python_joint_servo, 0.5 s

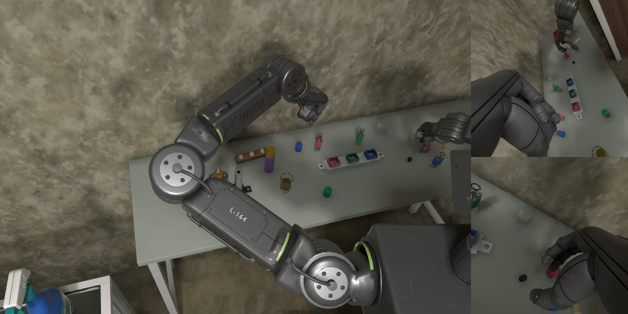R joints 91 46 -107 97 52 -60 76, 601 -221 1008, -1 0 -100, 99 -17 -1, 32, tips 13 16 105, 20 61 105, 5 61 106, -8 34 56, -18 32 50. L joints 132 62 -111 112 120 -62 -10, 458 186 1255, 0 0 -100, -54 84 0, 0, tips 17 -37 67, 14 -40 105, 5 -37 63, -8 -34 56, -18 -33 50. Torso joints 812. Base. Camera -181 362 1902, 63 1 -78, 1 -100 0
right.servo_j([1.596, 0.811, -1.876, 1.695, 0.900, -1.040, 1.324])
right.gripper.move(0.032)
right.move_thumb(0.013, 0.016, 0.105)
right.move_index(0.020, 0.061, 0.105)
right.move_middle(0.005, 0.061, 0.106)
right.move_ring(-0.008, 0.034, 0.056)
right.move_little(-0.018, 0.032, 0.050)
left.servo_j([2.312, 1.083, -1.943, 1.953, 2.095, -1.078, -0.183])
left.gripper.move(0.000)
left.move_thumb(0.017, -0.037, 0.067)
left.move_index(0.014, -0.040, 0.105)
left.move_middle(0.005, -0.037, 0.063)
left.move_ring(-0.008, -0.034, 0.056)
left.move_little(-0.018, -0.033, 0.050)
torso.move(0.812)
base.move(0.000, 0.000, 0.000)

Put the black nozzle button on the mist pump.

right.servo_j([1.469, 0.711, -1.923, 1.417, 0.860, -0.840, 1.297])
right.gripper.move(0.028)
right.move_thumb(0.013, 0.019, 0.105)
right.move_index(0.020, 0.059, 0.105)
right.move_middle(0.005, 0.059, 0.105)
right.move_little(-0.018, 0.033, 0.050)
left.servo_j([2.315, 1.083, -1.941, 1.952, 2.097, -1.082, -0.182])
left.move_index(0.014, -0.041, 0.106)
left.move_middle(0.005, -0.037, 0.064)
torso.move(0.810)
